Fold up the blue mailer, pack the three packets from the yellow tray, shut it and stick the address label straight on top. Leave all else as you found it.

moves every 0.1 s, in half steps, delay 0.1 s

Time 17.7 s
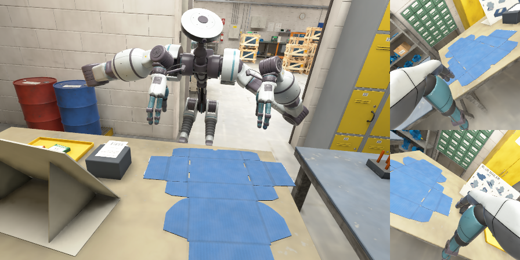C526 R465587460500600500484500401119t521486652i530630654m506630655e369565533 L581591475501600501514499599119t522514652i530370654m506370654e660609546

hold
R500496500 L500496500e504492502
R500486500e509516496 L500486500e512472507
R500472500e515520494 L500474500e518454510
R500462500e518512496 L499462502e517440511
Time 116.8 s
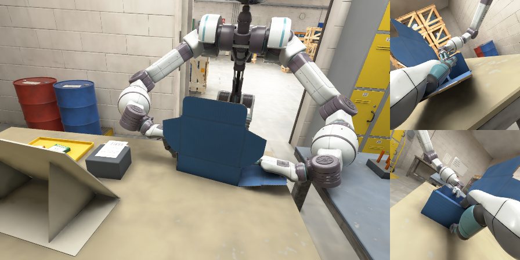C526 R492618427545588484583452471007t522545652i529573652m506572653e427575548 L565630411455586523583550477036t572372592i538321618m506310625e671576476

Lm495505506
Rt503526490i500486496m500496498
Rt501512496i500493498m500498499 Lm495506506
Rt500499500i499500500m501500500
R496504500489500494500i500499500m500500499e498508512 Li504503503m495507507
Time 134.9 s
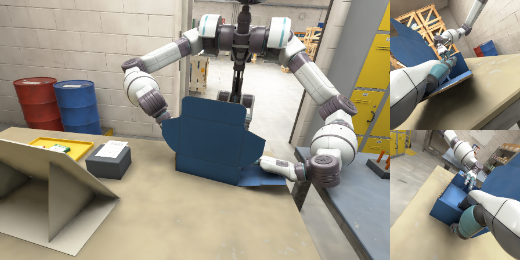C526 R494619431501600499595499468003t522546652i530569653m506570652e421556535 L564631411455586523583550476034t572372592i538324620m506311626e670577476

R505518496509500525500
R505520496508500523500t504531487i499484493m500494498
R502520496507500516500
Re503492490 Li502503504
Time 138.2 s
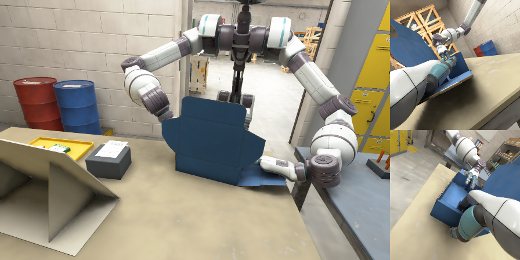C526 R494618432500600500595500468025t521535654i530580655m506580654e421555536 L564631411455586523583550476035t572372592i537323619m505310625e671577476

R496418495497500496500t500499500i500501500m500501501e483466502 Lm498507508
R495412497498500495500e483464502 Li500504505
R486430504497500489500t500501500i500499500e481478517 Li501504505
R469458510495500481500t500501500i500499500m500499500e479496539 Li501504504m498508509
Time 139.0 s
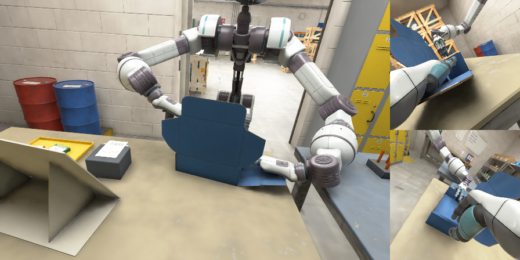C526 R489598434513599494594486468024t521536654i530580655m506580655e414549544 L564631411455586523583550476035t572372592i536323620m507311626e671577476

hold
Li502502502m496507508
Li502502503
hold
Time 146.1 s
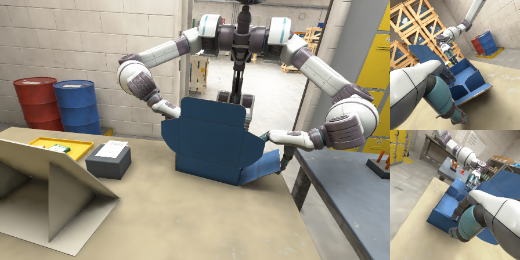C526 R489602434515599494594484469025t521535654i530580655m506581655e415552545 L566603403464593512588538472094t521503653i530389655m506388655e677562470

Rm498511504 L495520497i500504500m500505500
L495518497501500503500i500504500m500505500
L492518498i500504500m500505500
L492518498501500503500t500501500i500504500m500505500
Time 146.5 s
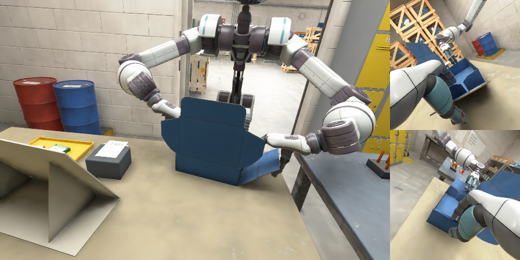C526 R489602434515599494594484469025t521535654i530580655m506581654e415552545 L566606403462592512587540472089t521503653i530394655m506394655e676564471

L492520498i500504500m500505500
L494520499t500494501m500501500
L491524500502500501500t500492501
Rm499512505 L490524501
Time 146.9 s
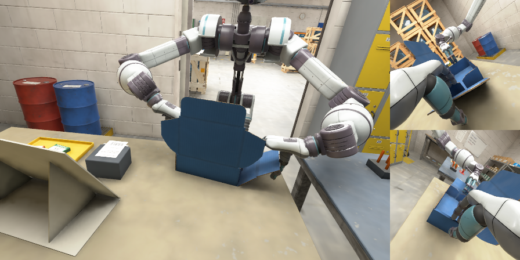C526 R489602434514599494594484469025t521535654i530580655m506580654e415552545 L565608403461591512587540472084t521502653i530398655m506398655e675565471

L488524500501500503500
L489522499501500503500
L491524500
L491522500502500501500
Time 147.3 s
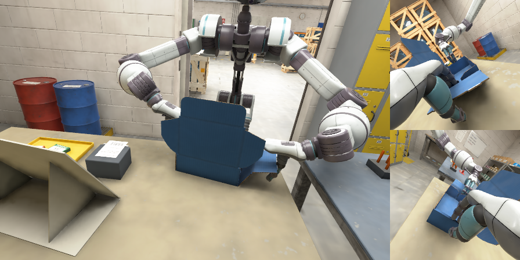C526 R489602434514599494594484469025t521535654i530580655m506581654e415552545 L563612404460591512587542473080t522498654i530399655m506397655e674568472

L491522500503500504500
Rm499512506 L489520499
L491522500
L491520500502502501500
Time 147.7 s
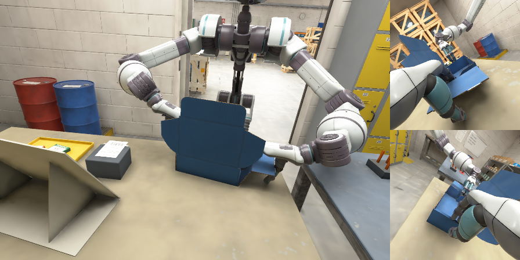C526 R489602434514599494594484469025t521535654i530580655m506581654e415552545 L562615404458590513586544473080t522498654i530399655m506397655e672570472

L491526500
L488530500503500504500t500496500i500503500m500503500e493510501
L487536502
L487542502t500495500
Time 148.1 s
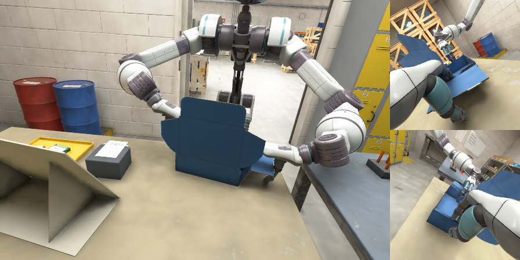C526 R489602434514599494594484468025t521535654i530580655m506581655e415552545 L562615404459590512586543473078t522498654i530400655m506399655e672569472

L485548503505502507500t500494500i500503499m500503499
Rm499512505 L482552504506502510500
L481556505t500494501i500504500m500504500
L479560505506502515500
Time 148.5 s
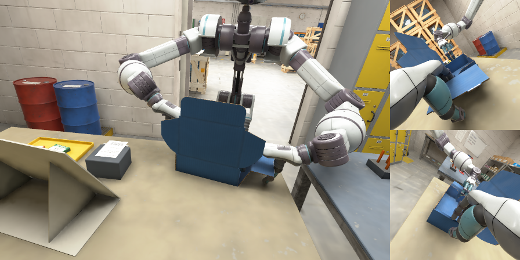C526 R489601434514599493594484468025t521535654i530580655m505581655e415552545 L562616404461591512587541473070t522493653i530404654m506402654e672569471

L478566506
L478568506t499496501i500503500
R497510489501500498500 L496510491502500501500t499496501m500502500
Rm500511504 L496510491502500501500t499495501i500504500
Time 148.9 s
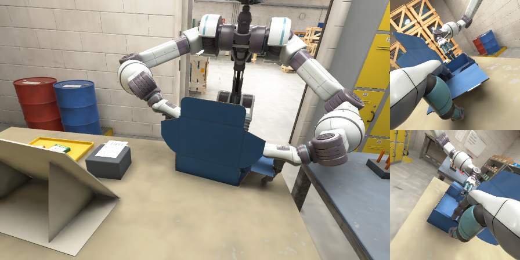C526 R489601434514599493593484468025t521535654i530580655m505581655e415552545 L562616404462592511588539473066t522490653i530404655m506403655e672568471

R496510491502500501500m500511504 Lt500495500i500506499m500504499
R501510498 L496510500t501491500i500509499m500507499
Rm499505502 Lt500490500i500511499m500508499
Rm499503501 Lt500490500i500512499m500509499
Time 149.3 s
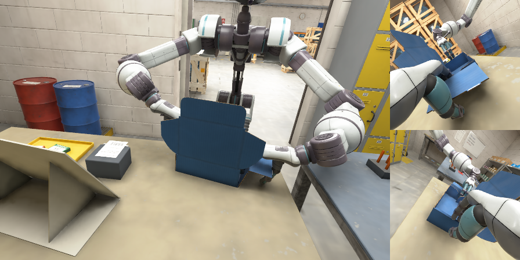C526 R488601433515599493593484468028t521536654i530580655m506587657e415552545 L561616403462592511587540473061t522485653i530405655m506404655e671569471

Rm500500499
Rm501493497 Lt500492499i500513498m500510498
Ri500501500m501492497
Lt500493499i500514497
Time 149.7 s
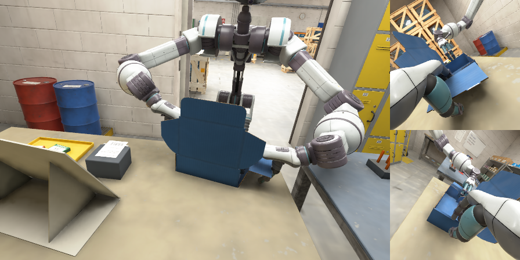C526 R489601433515599493593484468027t521535654i530579655m506585656e415552545 L560616403460591511587542473053t522480653i530407655m506406655e671570472

Ri500502500m500495498 Lt500494500m500510498
R500512500502500501500m500494498 L505506498t500496500i500510498m500507498
R501522498505498503500m500494498 L508502498500500496500t500499500i500503500m500502500
R502530496506498506500i500503501m500493498 L512498495499500493500t500501500i500499500m500499500
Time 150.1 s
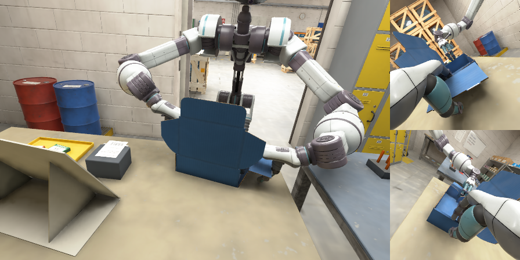C526 R489602433515599494593484468026t521535654i530579654m506584655e415552544 L560616403459591512587542473052t522478652i530407655m506406655e671570472

Rm500493498 L513496493
R498530499504500505500i500505502m500494498 L510494494498502495500
R498530499i500507503 L507494495i500503500
Ri500508503m500495498 L507492495500502496500t500502500i500501500m500501499
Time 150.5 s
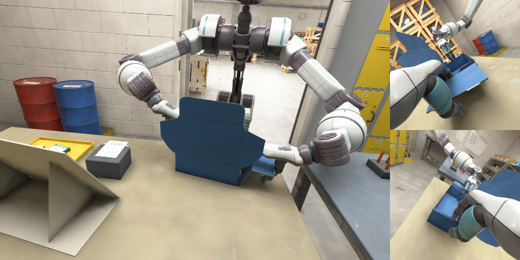C526 R489602433514599496594485469023t521535654i530576653m506581655e416552542 L563615402462592511588539472059t522481652i530402655m506401656e672568471

Ri500510503 L510494494t500507501i500496500m500496499
Ri501510503 L508492493499502497500t500504501i500498500m500499499
Ri501510504 L506494494499502497500t500507500i500495499m500496499
Ri501511504m501493498 L503494495500502496500t500504500i500499499
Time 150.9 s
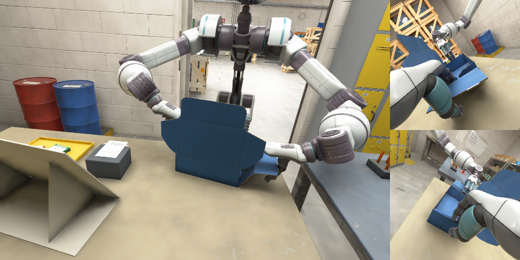C526 R490602433514599497594485469024t521536654i530577653m506582655e416552542 L565613402464593511588538471067t522486653i530399655m506399655e673566471

Ri500512503m501493497 L505494496t499507500i500496500m500495500e506484494
L508490493500500496500i500498500m500498500
Ri500512502m500491496 L514484492498500495500t499507500i500495500m500496500
Ri500513503 L516480491498500495500t500502500i500497500
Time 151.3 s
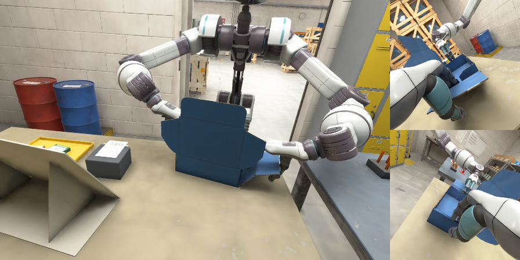C526 R489602432515599497594485469024t521536654i530578654m506583655e416552542 L567610401467594511589535471077t521493653i530396655m506396654e674563469

L519480490498500495500t500503500i500494500m500494500
Ri500514503m500490496 L519480490498500495500t501500500i500497500m500497500
L519480490499500493500t500503500i500495500m500494500
Ri500515503m501489496 L520478488499500493500t500506500i500493500m500493500
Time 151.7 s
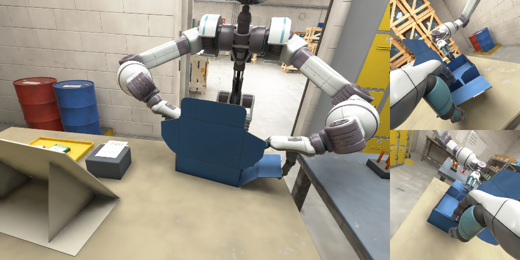C526 R490602433515599497594485469024t521536654i530578654m506583655e416552542 L571606400470595509590531470086t522496653i530390655m506390654e677560469

L523474488t500509500i500490500m500490500
Ri500516503m501488495 L527468488t500501500i500499500m500499500
L531462485501500503500t500501500i500499500m500499500
Ri500517503m500487495 L532458483502500505500t500499500i500499500
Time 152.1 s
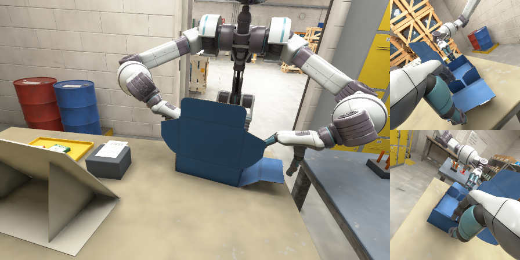C526 R489602433515599497594485469025t521536654i530578654m506583655e416552542 L577599398473596509591529470099t522502653i530384655m506383654e680556469

L534462484502502505500t500499500i500499500
Ri500518503m500487494 L534472484503502504500t500497500i500502500m500502500e513482501
Ri500501500m500494498 L531486485503500504500t500496501i500502500m500502500e511486501
Ri500489499m500502502 L528498486503500504500t500489501i499506501m500505500e509494505
